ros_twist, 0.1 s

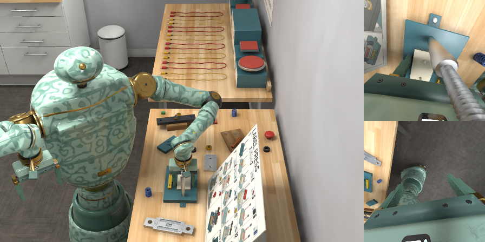R 359 -278 1143, 0 0 -100, 0 -100 0, 110. L 338 264 833, 0 0 -100, -57 -82 0, 63. Base. Camera 1437 -407 2147, -68 41 -61, 54 84 -3

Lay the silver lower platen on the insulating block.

right_twist: {linear: {x: 0.000, y: 0.000, z: 0.000}, angular: {x: 0.00, y: 0.00, z: 0.00}}
right_gripper: {position: 0.110}
left_twist: {linear: {x: -0.006, y: -0.001, z: 0.016}, angular: {x: 0.00, y: 0.00, z: 0.00}}
left_gripper: {position: 0.070}
cmd_vel: {linear: {x: 0.000, y: 0.000}, angular: {z: 0.00}}
